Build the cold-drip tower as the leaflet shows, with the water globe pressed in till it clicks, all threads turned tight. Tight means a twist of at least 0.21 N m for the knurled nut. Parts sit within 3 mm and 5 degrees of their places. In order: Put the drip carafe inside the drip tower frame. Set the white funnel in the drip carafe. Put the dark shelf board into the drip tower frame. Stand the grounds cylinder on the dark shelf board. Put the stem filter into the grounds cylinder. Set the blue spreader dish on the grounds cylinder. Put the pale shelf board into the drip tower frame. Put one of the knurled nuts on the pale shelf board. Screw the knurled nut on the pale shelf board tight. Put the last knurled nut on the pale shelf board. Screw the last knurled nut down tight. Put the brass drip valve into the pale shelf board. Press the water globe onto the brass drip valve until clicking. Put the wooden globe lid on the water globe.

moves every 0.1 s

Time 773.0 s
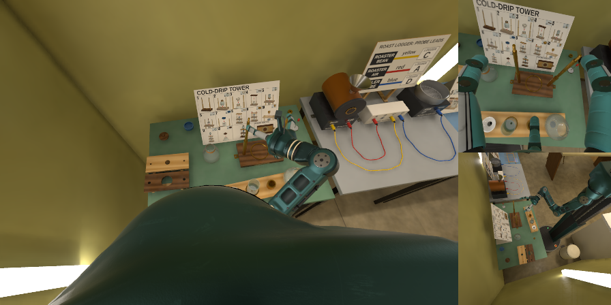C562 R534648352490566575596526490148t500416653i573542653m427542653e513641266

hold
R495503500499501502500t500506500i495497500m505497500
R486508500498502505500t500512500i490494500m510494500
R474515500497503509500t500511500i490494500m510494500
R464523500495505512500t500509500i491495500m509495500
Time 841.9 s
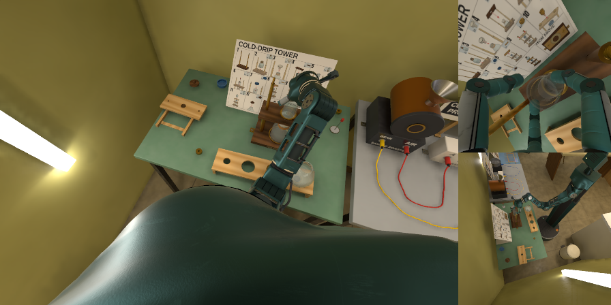C562 R554633381503584554494554416052t500472650i532518652m468519652e521630289

R500504500
R499504500
R499502500
hold
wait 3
R500500500t500498501i490494498m510494497
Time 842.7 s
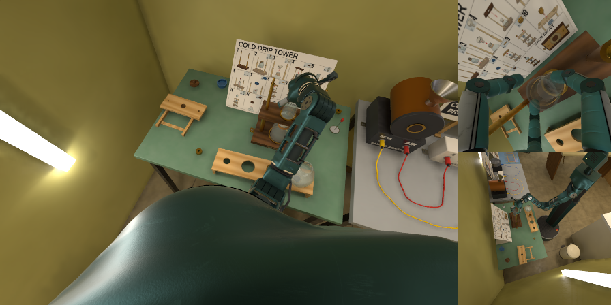C562 R554634381503584554494554416052t500472650i532518652m468518652e521630288

Rt500492502i497498499m503498499
R500499500t500486502i505503500m496503500
R500497500501500499500t500485502i507504500m493504500
R500489500t500490501i507504500m493504500
R500482500
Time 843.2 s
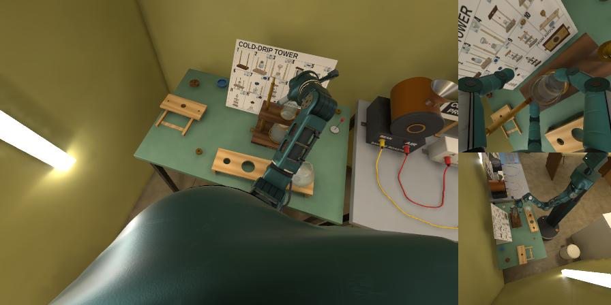C562 R554632381504584554495554416071t500456652i538522652m462522652e521630289

R500479500m498501500
R500480500i500500501
R500488500
R500496500
hold
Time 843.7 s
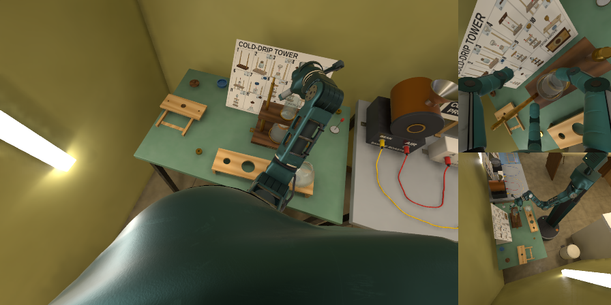C562 R554625381504584554495554416074t500455652i539523653m460523652e523627292

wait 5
R500500501
hold
hold
hold
R500490499t500506500i495497500m505497500
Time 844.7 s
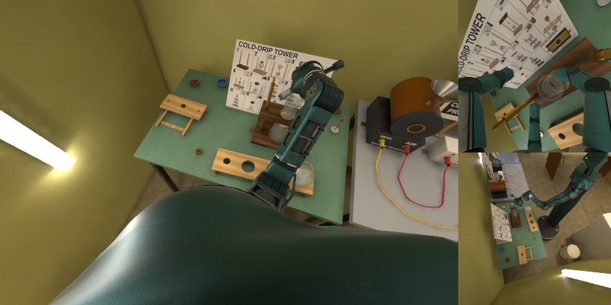C562 R554624381504584554495554416074t500455652i539522653m460523652e523627292

R500480499t500511500i490494500m510494500
R500477500t500512500i489494500m510494500
R500479500t500512500i489493499m510494500
R500487500t500502500i497498499m502499500
Rt500505498i493496497m507496498
